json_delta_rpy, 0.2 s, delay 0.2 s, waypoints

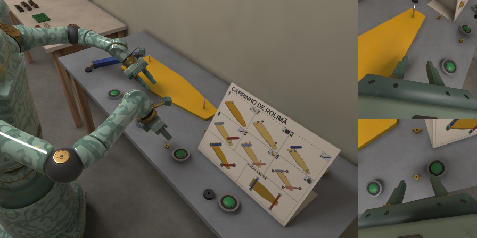R 642 -181 904, 43 17 -89, 36 -93 0, 60. L 640 134 904, 56 -46 -69, -63 -78 1, 46. Base. Camera 525 -927 1648, 17 72 -67, 97 -23 1

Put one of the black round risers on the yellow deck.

{"right": {"position": {"x": 0.4, "y": -0.9, "z": -0.4}, "rotation": {"roll": 0.1, "pitch": -0.1, "yaw": -0.1}}, "left": {"position": {"x": 1.2, "y": -0.9, "z": -0.6}, "rotation": {"roll": 0.0, "pitch": 0.6, "yaw": 0.1}}, "base": {"forward": 11.6, "left": -3.5, "turn_left": -1.0}}
